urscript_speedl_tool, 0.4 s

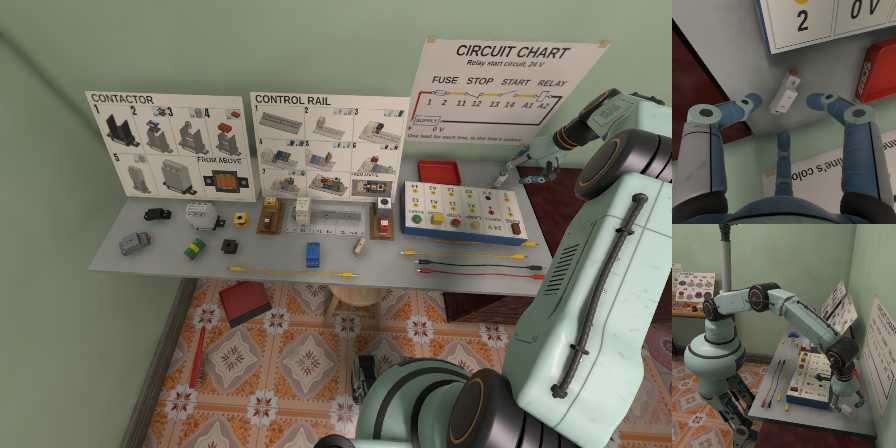R 554 606 545, -18 97 19, -66 -26 70, 58, tips 0 -37 147, 32 19 146, -32 18 146. Base. Camera 673, 0 86 51, 100 0 0

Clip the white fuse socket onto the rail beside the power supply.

speedl(in_tool([-0.005, -0.024, 0.055, 0.00, 0.03, -0.11]), a=5)
rq_move(151)
set_thumb([0.000, 0.000, 0.000])
set_index([0.000, 0.000, 0.000])
set_middle([0.000, 0.000, 0.000])
set_base([0.000, 0.000, 0.000])
